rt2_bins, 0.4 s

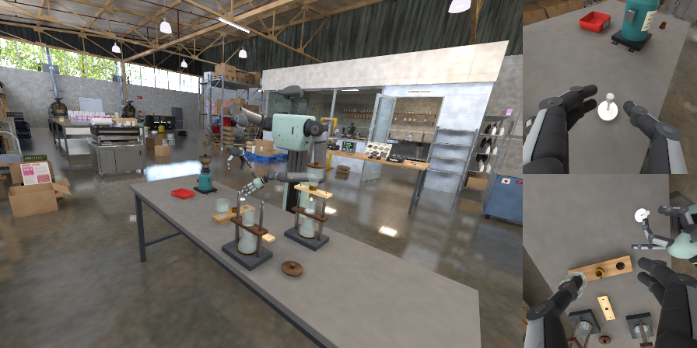R 562 -84 292, 3 -1 -100, -97 23 -3, 82, tips 0 -50 145, 23 48 147, 0 49 147, -23 101 131. L 405 -135 92, 40 -72 -57, -87 -50 2, 39, tips 0 29 145, 23 -27 147, 0 -27 146, -23 -103 129. Base. Camera 1544 980 640, -74 -63 -25, -66 75 7

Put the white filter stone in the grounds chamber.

0 128 128 128 128 128 128 88 128 128 128 128 128 128 128 128 128 128 128 128 135 115 118 128 128 128 207 128 124 128 128 132 128 128 132 128 128 128 128 128 128 128
